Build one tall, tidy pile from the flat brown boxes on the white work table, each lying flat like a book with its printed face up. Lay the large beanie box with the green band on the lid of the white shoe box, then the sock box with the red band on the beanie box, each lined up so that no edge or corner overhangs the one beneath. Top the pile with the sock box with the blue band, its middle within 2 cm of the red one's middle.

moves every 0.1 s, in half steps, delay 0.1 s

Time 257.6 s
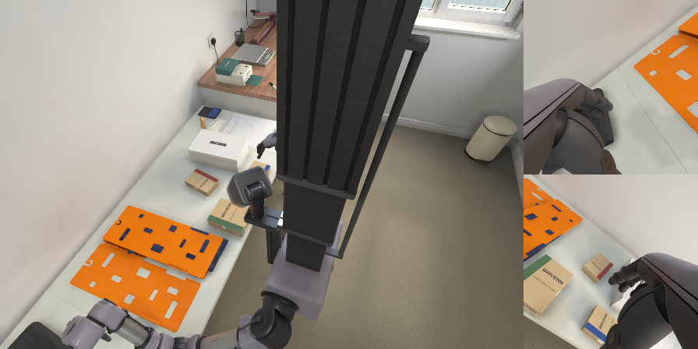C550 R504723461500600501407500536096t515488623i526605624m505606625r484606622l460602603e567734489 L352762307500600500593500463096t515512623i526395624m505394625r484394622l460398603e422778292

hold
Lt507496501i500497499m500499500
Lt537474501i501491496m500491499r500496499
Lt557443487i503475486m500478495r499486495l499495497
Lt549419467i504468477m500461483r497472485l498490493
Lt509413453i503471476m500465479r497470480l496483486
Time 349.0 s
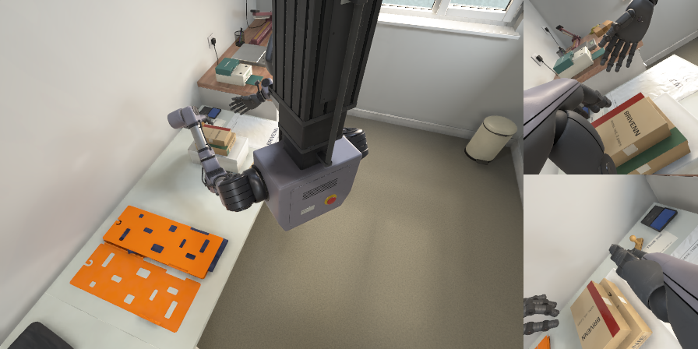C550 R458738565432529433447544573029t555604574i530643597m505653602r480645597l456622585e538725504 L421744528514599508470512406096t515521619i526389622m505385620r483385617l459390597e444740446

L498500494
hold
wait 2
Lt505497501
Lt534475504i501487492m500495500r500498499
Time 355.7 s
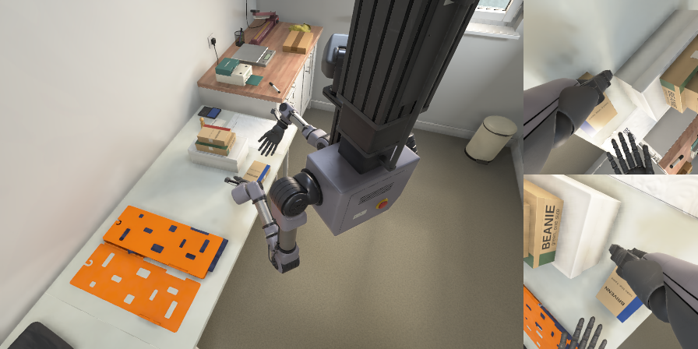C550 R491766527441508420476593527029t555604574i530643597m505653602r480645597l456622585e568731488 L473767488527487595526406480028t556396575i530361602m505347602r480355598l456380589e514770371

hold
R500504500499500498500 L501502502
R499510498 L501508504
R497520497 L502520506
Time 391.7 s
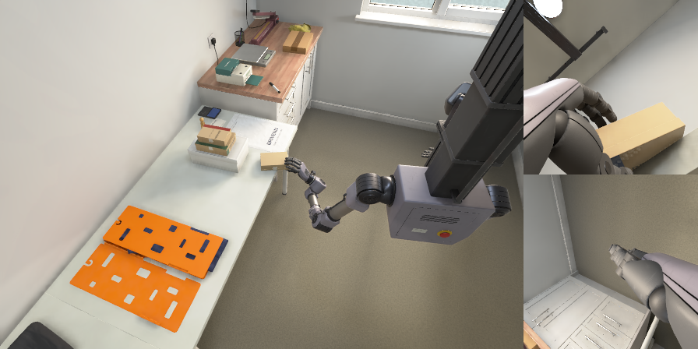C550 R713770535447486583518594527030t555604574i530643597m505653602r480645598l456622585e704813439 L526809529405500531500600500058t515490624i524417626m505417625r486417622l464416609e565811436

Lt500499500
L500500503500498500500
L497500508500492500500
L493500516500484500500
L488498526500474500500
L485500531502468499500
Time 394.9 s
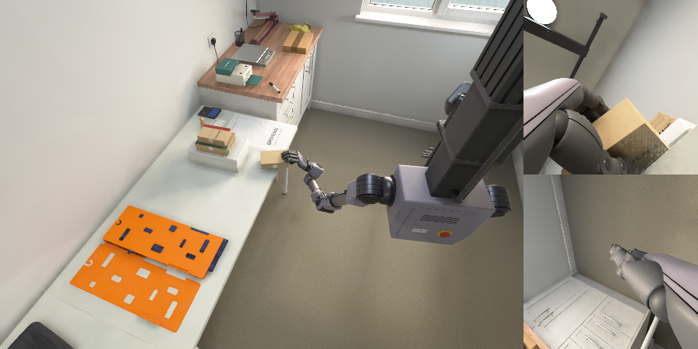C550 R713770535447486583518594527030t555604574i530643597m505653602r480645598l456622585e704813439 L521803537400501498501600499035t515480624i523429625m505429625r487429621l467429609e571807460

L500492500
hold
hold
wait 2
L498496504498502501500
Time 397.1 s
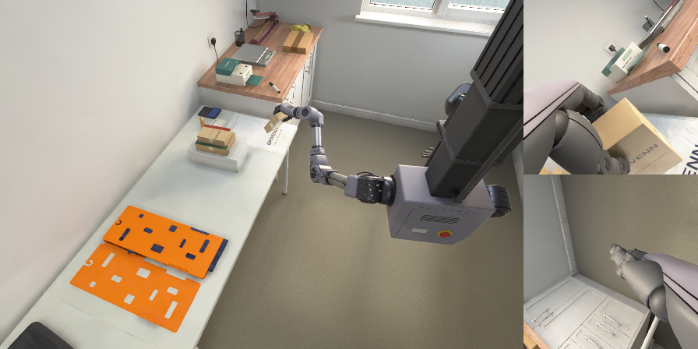C550 R713770535447486584518594527030t555604574i530643597m505653602r480645598l456622585e704813439 L520767587457587525550546427035t515479624i523429625m505429625r487429621l467430610e566782488

L499498548482538463500l498502500
L491514529479538466500l498502500
L480524507474538470500l498502500
L468526475468538478500l498502499
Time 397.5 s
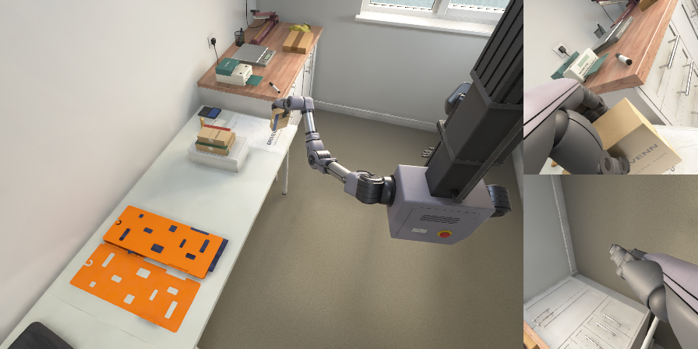C550 R713770535447486584518594527030t555604574i530643597m505653602r480645598l456622585e704813439 L520769595488598517536521409035t515479624i523429625m505429625r487429621l467430610e563765497

L463520448463538487500l498502499
L463504429459536498500l498501500
L468488422457532508500l498501500
L472470424459532517500l498501500
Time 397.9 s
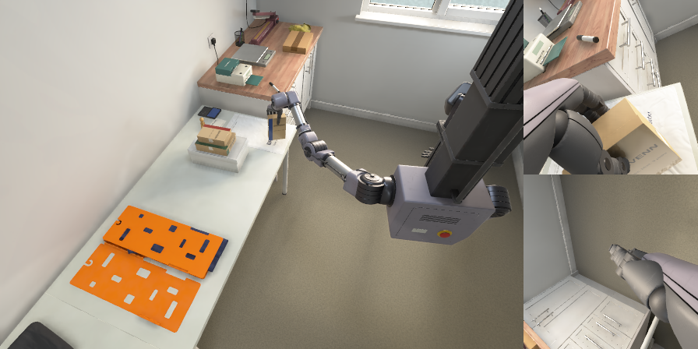C550 R713770535447486583518594527030t555604574i530643597m505653602r480645598l456622585e704813439 L513772581496599490510491401035t515479624i523429625m505429625r487429621l467430609e557750499

L477460430459532522500l498501500
L479452436460532527500l497501500
L483448443461532528500l497501500
L483448449461534528500m500509497l497501500
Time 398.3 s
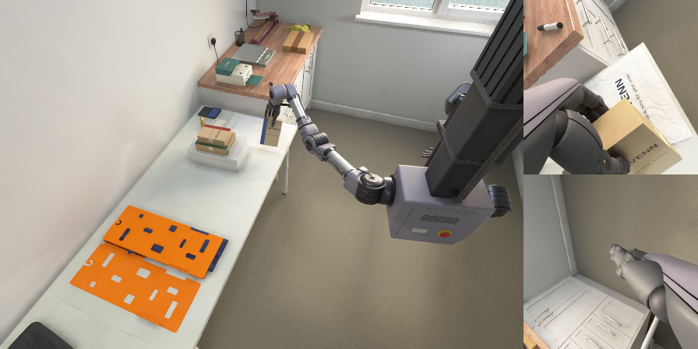C550 R713770535447486583518594527030t555604574i530643597m505653602r480645598l456622585e704813439 L507763566474590466490462408035t515479624i523429625m505429625r487429621l467429609e557741501

L482450455464534528500l497501500
L478450459464536528500l497501500
L476456463464536528500t501472492l497501500
L471460467465536530500l497501500
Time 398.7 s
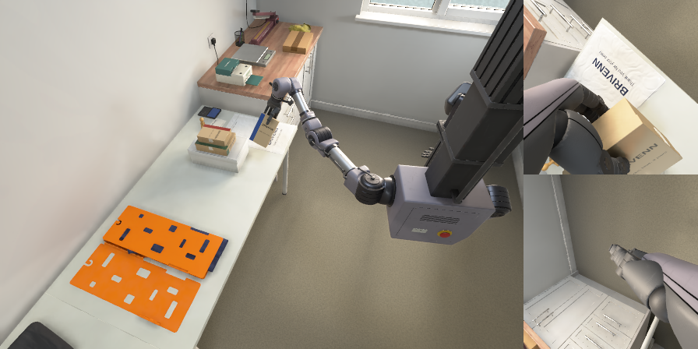C550 R713770535447486584518594527030t555604574i530643597m505653602r480645598l456622585e704813439 L501752556447572455478437426035t515479624i523429625m505429625r487429621l467429609e560734503

L467466471467538529500l497501500
L459472474465540527500r500503500l497501500
L454476477468540527500l497501500
L446484477471542528500l497502500
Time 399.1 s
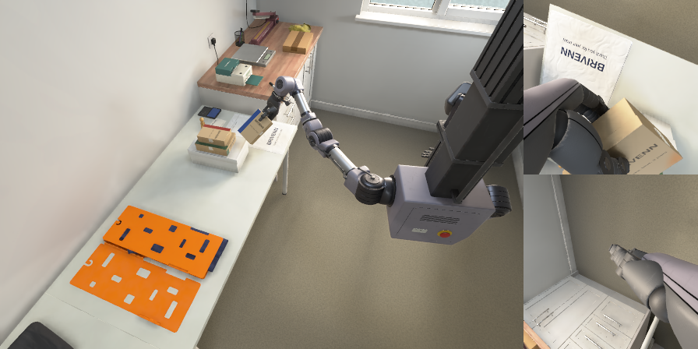C550 R713770535447486583518594527030t555604574i530643597m505653602r480645598l456622585e704813439 L492744549422547460475417451035t515479624i523429625m505429625r487429622l467429609e561736503

L441494480472542526500l497502500
L435502482474542525500r500504499l497502500
L429508482477544525500l497501500
L422516486477546525500l497501500
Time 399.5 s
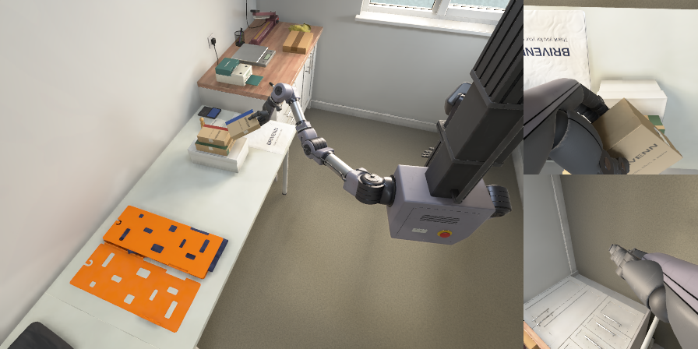C550 R713770535447486583518594527030t555604574i530643597m505653602r480645598l456622585e704813439 L478743546405525481480405476035t515479624i523429625m505429625r487429622l467429609e556747499

L417520487480546525500l497501500
L415524486484546524500l497502500
L416526488487546522500l497502500
L431522490490538519500l497502500
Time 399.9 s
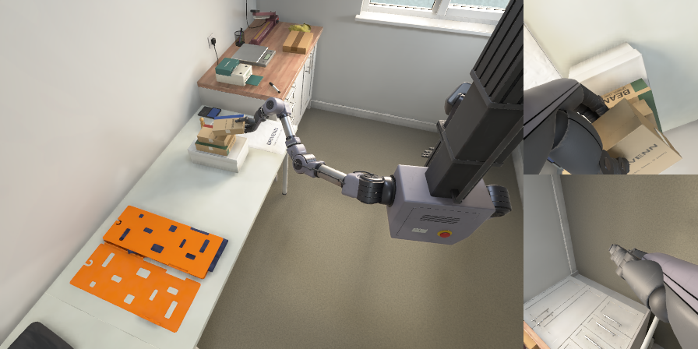C550 R713770535447486583518594527030t555604574i530643597m505653602r480645598l456622585e704813439 L460747544401507513492400495035t515479624i523429625m505429625r487429622l467429609e543759485

L451516495493526514500l497501500
L472510498498516507500l497501500
L487502500l496501500
L494500500500502503500i499515497l496501500
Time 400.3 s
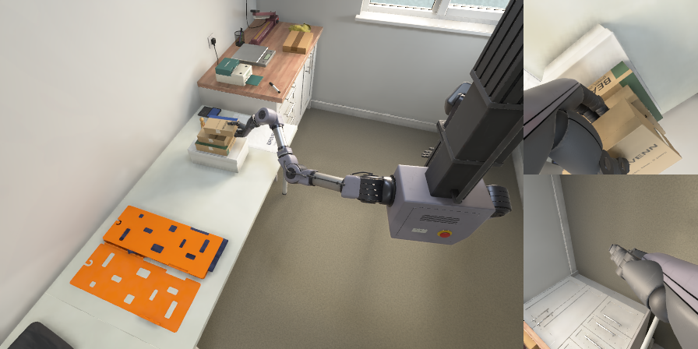C550 R713770535447486583518594527030t555604574i530643597m505653602r480645598l456622585e704813439 L451750543405500530500400500035t515479624i523429625m505429625r487429622l467429609e532762472

Lt502472492l496502500
L500498500l496502500
Li499515496l496502500
Li499515496l496501500
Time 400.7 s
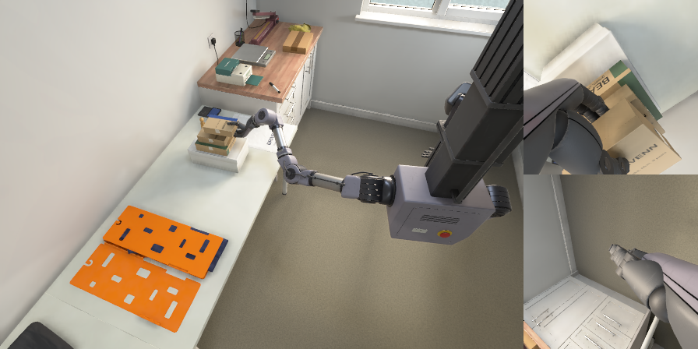C550 R713770535447486583518594527030t555604574i530643597m505653602r480645598l456622585e704813439 L450750543405499530501400500035t515479624i523429626m505429625r487429622l467429609e532762471

L499500498i499515496l496501500
L499502496500502500500i499515496l496501500
L499508493i499515496l496502500
L499514493500504500500i499515496l496502500
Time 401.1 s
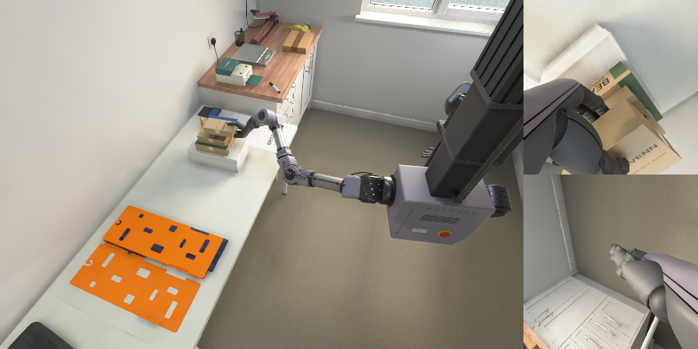C550 R713770535447486583518594527030t555604574i530643597m505653602r480645598l456622585e704813439 L450751543405500531501400500035t515479624i523429626m505429625r487429622l467429609e531762470

L500520494i499515496l496502500
L500520497i499515496l496501500
L500518500i499515496l496501500
L498514501i499515496l496501500
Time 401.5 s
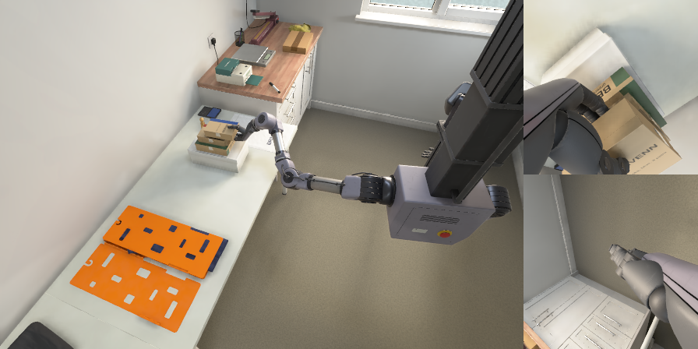C550 R713770535447486583518594527030t555604574i530643597m505653602r480645598l456622585e704813439 L451756542405500532500400501035t515479624i523429625m505429625r487429622l467429609e528762465

L498510501i499515496l496502500
L500506500i499515496m500510496l496502500
Li499515496l496502500
Ll496502500
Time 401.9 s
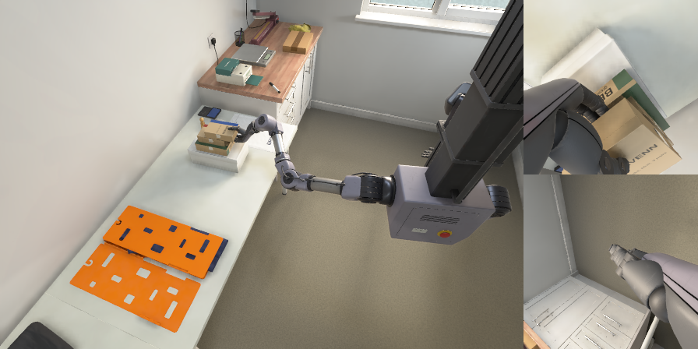C550 R713770535447486583518594527030t555604574i530643597m505653602r480645598l456622585e704813439 L451758542405500532500400501035t515479624i523429625m505429625r487429622l467429609e528763463

Li499514497l496501500
Li499514497l496501500
Lt502478495i500511498m500507498r500502500l497501500
L498500501t500493499i500504499m500503499r500501500l499501500
Lt500501500i500500499m500500499r500499500l500499500
Li500499500m500499500
Lt500500499r500499500l500499500
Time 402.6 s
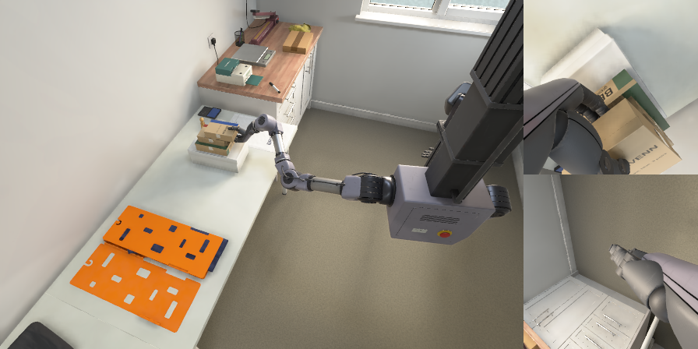C550 R713770535447486583518594527030t555604574i530643597m505653602r480645598l456622585e704813439 L451758542405500532500400501038t515481625i523428625m505428625r487428622l467428609e528763463

Lt500500499i500499500m500499500r500499500l500499500
Lt500502500i500498500m500498500r500497500l499497500
Lt500506500i501494500m500494500r499493500l498493500
Lt500508501i501491500m500490500r499491500
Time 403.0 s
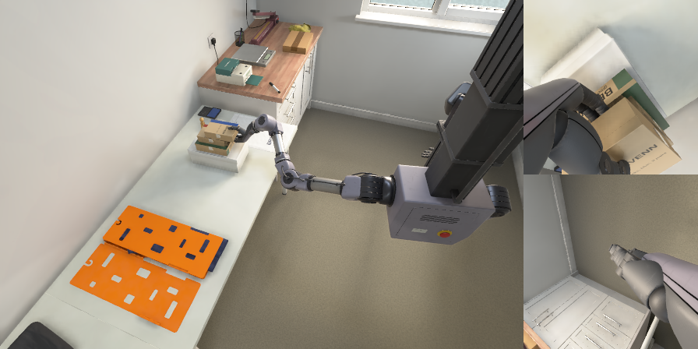C550 R713770535447486583518594527030t555604574i530643597m505653602r480645598l456622585e704813439 L451758542405499532501400500043t515483624i523425626m505425625r487425622l466425609e528763463

Lt500506500i501494500m500493500r499494500l499495500
Lt500502500m500497500l499497501
hold
Lm500501500l500499500
Ll500499500
L502500499
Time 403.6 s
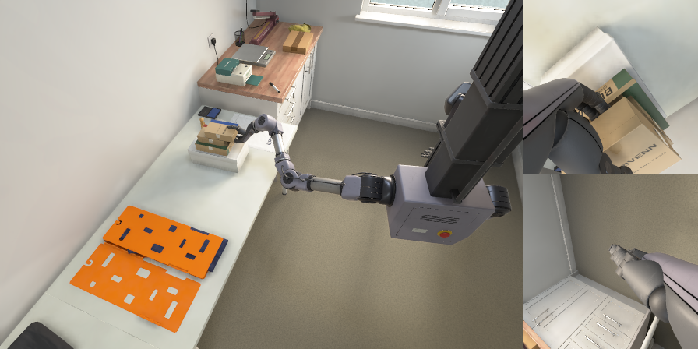C550 R713770535447486583518594527030t555604574i530643597m505653602r480645598l456622585e704813439 L450758542405499532501400500056t515489624i524418626m505417625r486418622l465418609e528763463

L509500498
L519500494
L535500491500498500500
L546500489
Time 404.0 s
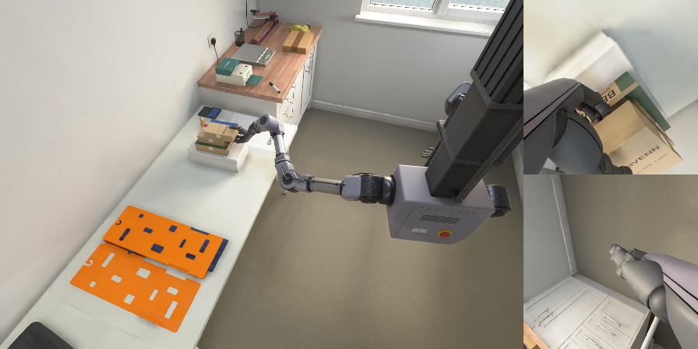C550 R713770535447486583518594527030t555604574i530643597m505653602r480645598l456622585e704813439 L454757541405499532501400500056t515489624i524418626m505418625r486418622l464417610e527763461

L546500489502498499500
L539496490
L523486493
L507476499500498500500
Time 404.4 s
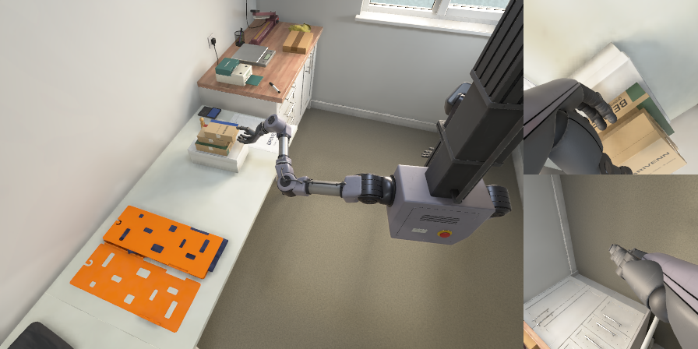C550 R713770535447486583518594527030t555604574i530643597m505653602r480645598l456622585e704813439 L463757539405499531500400500056t515489624i524418626m505418625r486418622l464417610e523761455

L498466501
L498466501
L497474500
L498486501
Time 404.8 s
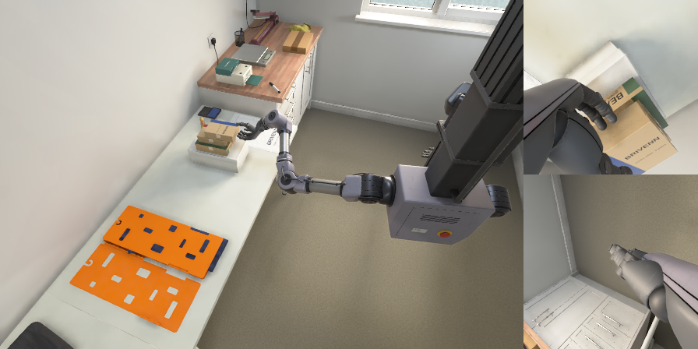C550 R713770535447486584518594527030t555604574i530643597m505653602r480645598l456622585e704813439 L463750539405500530500400500056t515489624i524418626m505418625r486418622l464417610e524761458

hold
L500498500
hold
hold
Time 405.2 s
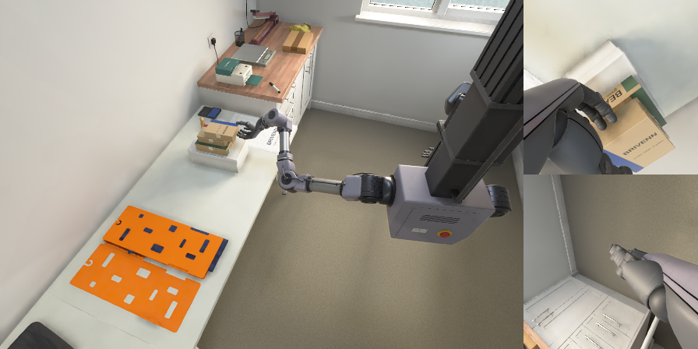C550 R713770535447486583518594527030t555604574i530643597m505653602r480645598l456622585e704813439 L463749539405499530500400500056t515489624i524418626m505418625r486418622l464417610e525761460

L496500501
L493500504
L485500505
L481500506
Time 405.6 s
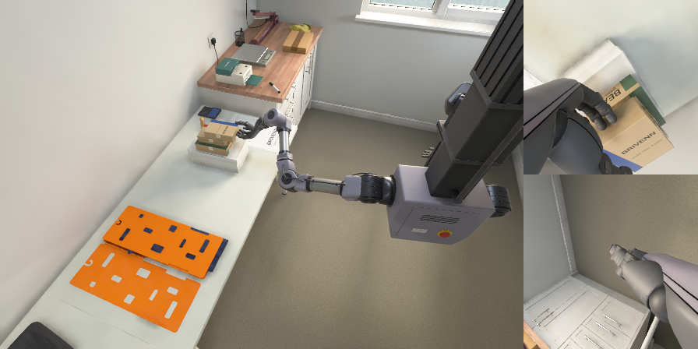C550 R713770535447486584518594527030t555604574i530643597m505653602r480645598l456622585e704813439 L461749540405499530501400500056t515489624i524418626m505418625r486418622l464417610e525761461

L485502505
L490500503
hold
hold
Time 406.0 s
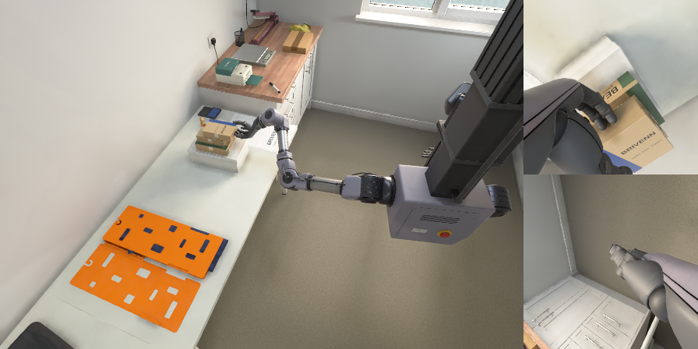C550 R713770535447486584518594527030t555604574i530643597m505653602r480645598l456622585e704813439 L459749540405500530500400500056t515489624i524418626m505418625r486418622l464417610e527762463

hold
L503502500
L504506499
L504516499
L502524499
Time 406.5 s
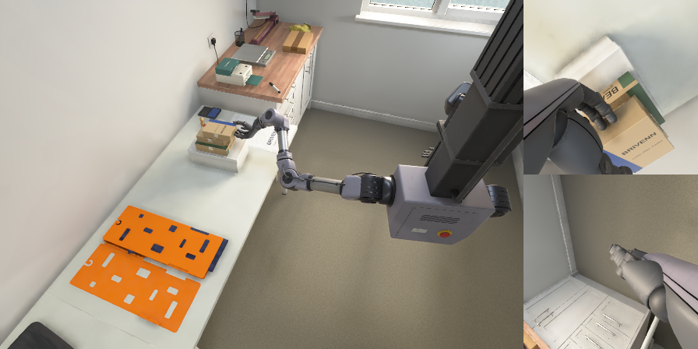C550 R713770535447486583518594527030t555604574i530643597m505653602r480645598l456622585e704813439 L459749540405499530500400500056t515489624i524418626m505418625r486418622l464417610e527762462

L500528500
L498528501
L496522501
L493512501
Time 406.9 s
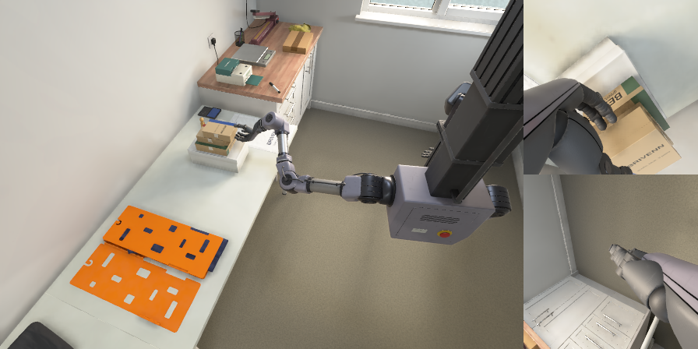C550 R713770535447486583518594527030t555604574i530643597m505653602r480645598l456622585e704813439 L459755540405499530501400500056t515489624i524418626m505418625r486418622l464417610e526763460

L493504504
L495500504
L498494501
L499490498
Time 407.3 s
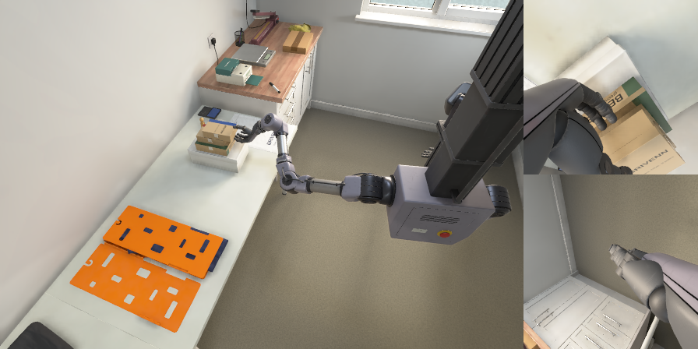C550 R713770535447486583518594527030t555604574i530643597m505653602r480645598l456622585e704813439 L458757541405499530500400500056t515489624i524418626m505418625r486418622l464417610e526764460

L499492498
L498494501
L496496501
L494498502
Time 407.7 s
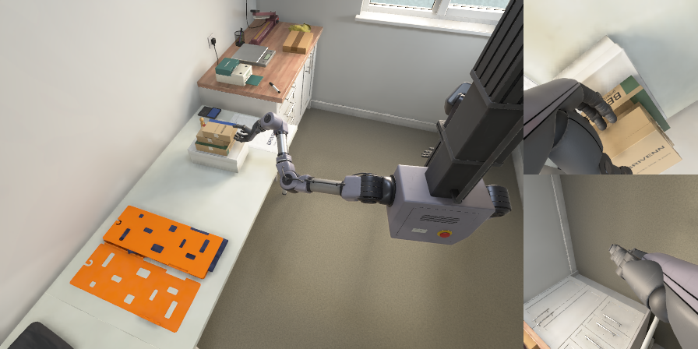C550 R713770535447486583518594527030t555604574i530643597m505653602r480645598l456622585e704813439 L458755541405500530500400500056t515489624i524417626m505418625r486418622l464417610e527763461

L493498504
L494498502
L496500501
Li500502499
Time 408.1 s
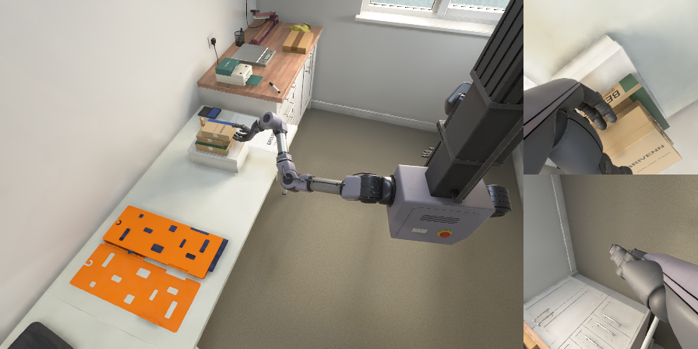C550 R713770535447486584518594527030t555604574i530643597m505653602r480645598l456622585e704813439 L456755541405500530500400500057t515489624i524417626m505417625r486418622l464417610e527764462

hold
Li500501500
hold
hold
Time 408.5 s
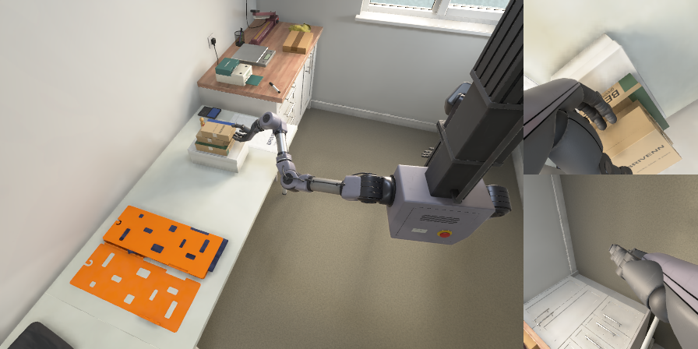C550 R713770535447486583518594527030t555604574i530643597m505653602r480645598l456622585e704813439 L456755541405499530501400500056t515489624i524418625m505418625r486418622l464417610e527763463

Li500499500
L496500501
L490500503
L485500505
L485498505
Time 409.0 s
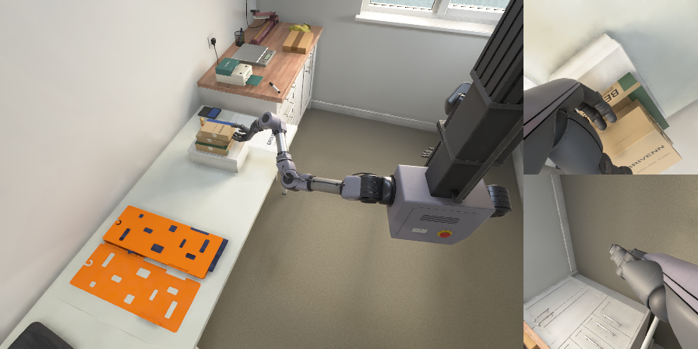C550 R713770535447486584518594527030t555604574i530643597m505653602r480645598l456622585e704813439 L455755542405500530500400500056t515489624i524417625m505418625r486418622l464417610e528764463

L490498503i500501500
L494500502
hold
hold
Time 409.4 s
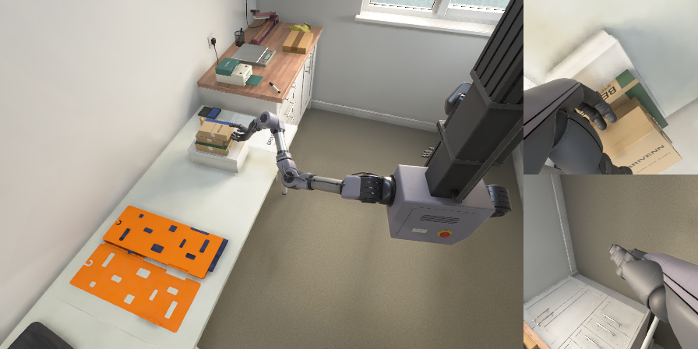C550 R713770535447486584518594527030t555604574i530643597m505653602r480645598l456622585e704813439 L453755542405500530500400500057t515489624i524417625m505417625r486418622l464417610e529764466

L497498500
L490498503
L483496504i500502500
L480496507
L480496507
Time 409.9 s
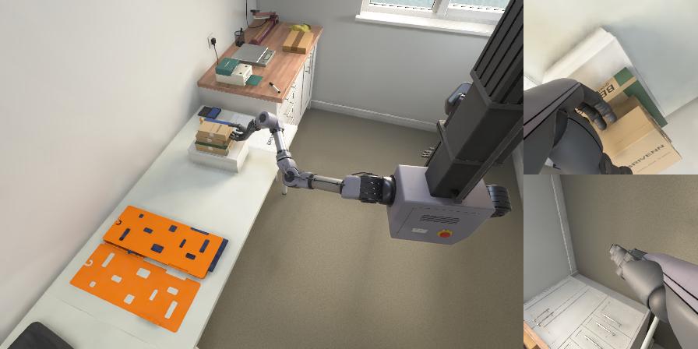C550 R713770535447486584518594527030t555604574i530643597m505653602r480645598l456622585e704813439 L451755543405500530500400500056t515489624i524417625m505417625r486418622l464417610e530763467

L488498505
hold
hold
L506500498499500498500t500501500i500498500m500499500r500498500l500499500
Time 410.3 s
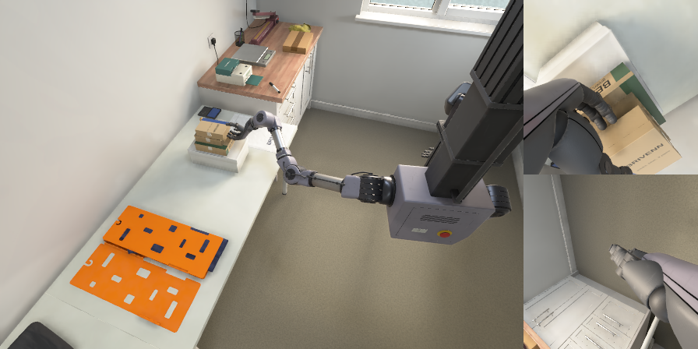C550 R713770535447486583518594527030t555604574i530643597m505653602r480645598l456622585e704813439 L448754544405500530500400500056t515489624i524419625m505417625r486418622l464417610e531762470

L515500495499500496500t500505500i501494500m500495500r500495500l499496500
L529502491498500491500t500508500i501491500m500492500r499492500l499496500
L542502485497498487500t501511500i501489500m500490500r499490500l499494499
L551502483495498485500t501511500i501489500m500489500r499489500l498491497
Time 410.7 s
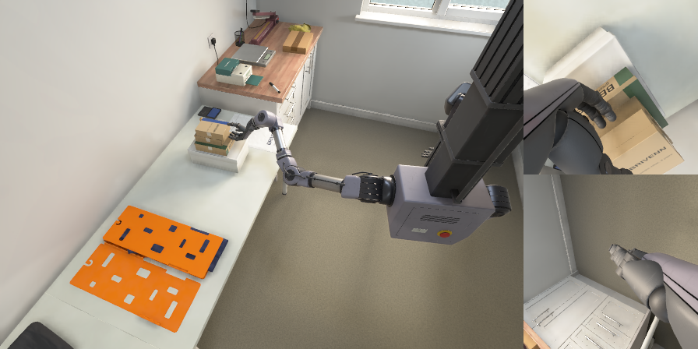C550 R713770535447486583518594527030t555604574i530643597m505653602r480645598l456622585e704813439 L452755543405503530497400501065t514493624i524413625m505413625r486413622l464413610e530763468

L550502481494500487500t500511500i501490500m500489500r499489500l498490496
L535502486497500490500t500511499i501490499m500489500r499491500l498492496
L518500493t500508499i501492499m500491500r499492499l498493496
L507500499500500497500m500495500
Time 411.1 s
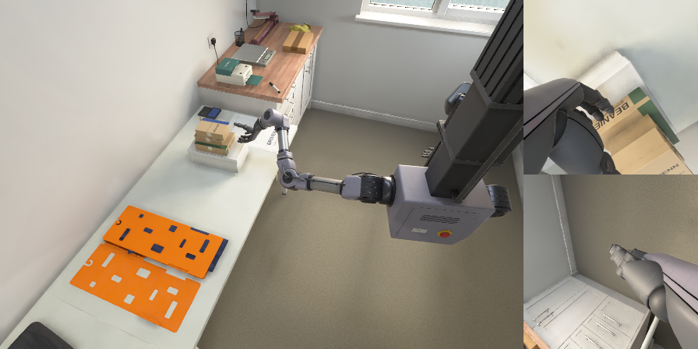C550 R713770535447486583518594527030t555604574i530643597m505653602r480645598l456622585e704813439 L462755539405513529488401504094t515508624i525399625m505399625r484399622l461403606e527762463

hold
Lr500499500l499496498
hold
L503500500
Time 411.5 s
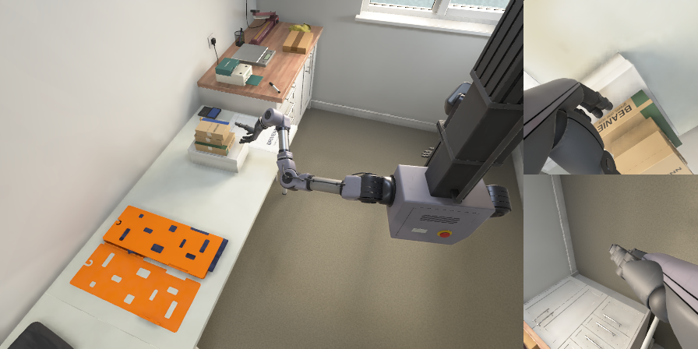C550 R713770535447486583518594527030t555604574i530643597m505653602r480645598l456622585e704813439 L463755539405514529487401504096t515512623i526394624m505394625r484394621l461401605e526761462

L507500505 B500501502
L516500513 B500504505
L527500519500504500500 B500506508
L535500525 B501508511
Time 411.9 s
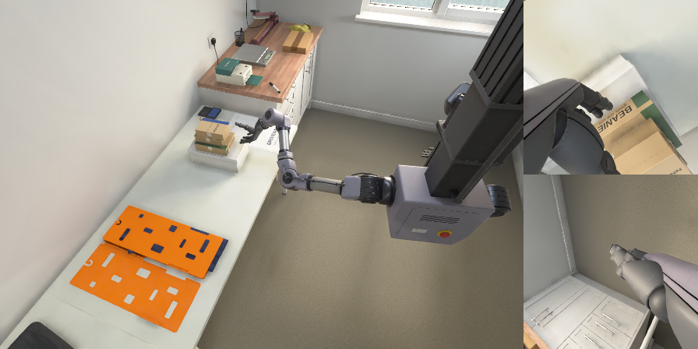C550 R712770536446486583518594527030t555604574i530643597m505653602r480645598l456622585e703813440 L463755539405514529487401504096t515512623i526394624m505394625r484394621l460398603e527763464

L544500530500506500500 B501510515
L554500538500508500500 B501512517
L559498541500508500500 B501513519
L563500543500506500500 B501514520
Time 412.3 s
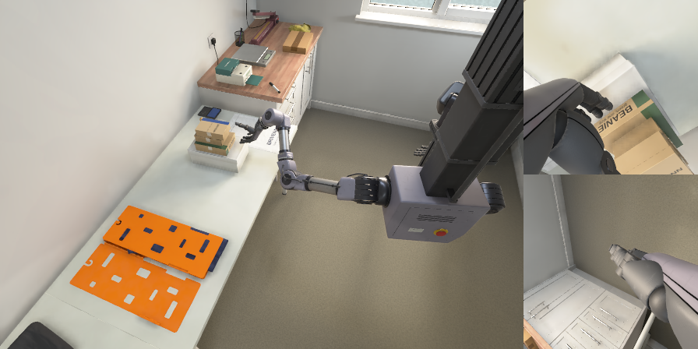C550 R702770539443486581517594528030t555604574i530643597m505653602r480645598l456622585e697813443 L463755539406514530487401504096t515512623i526394624m505394625r484394621l460398603e527768467

L569500546500508500500 B501515522
L571500549500508500500 B501515522
L567500548500508500500 B501515522
L567502545500508500500 B500514521
